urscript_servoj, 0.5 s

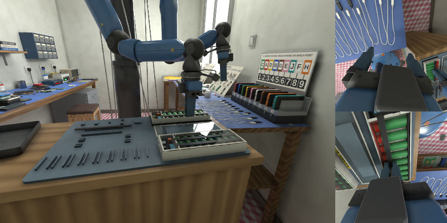R joints -34 23 68 0 -91 142, 489 61 906, 0 1 -100, -95 32 0, 11. L joints 26 -6 123 0 -109 15, 379 360 1007, 13 6 -99, 65 -76 4, 94. Torso joints 816. Base. Camera 926 -296 1102, -81 48 -33, 51 86 1
servoj([-0.5907, 0.3977, 1.1938, 0.0073, -1.5901, 2.4863]) # right
rq_move(226) # right
servoj([0.4526, -0.1001, 2.1492, 0.0055, -1.9019, 0.2607]) # left
rq_move(0) # left
set_torso([0.816])
set_base([0.000, 0.000, 0.0000])

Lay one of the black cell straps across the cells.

servoj([-0.5915, 0.3952, 1.1965, 0.0063, -1.5879, 2.4869]) # right
rq_move(185) # right
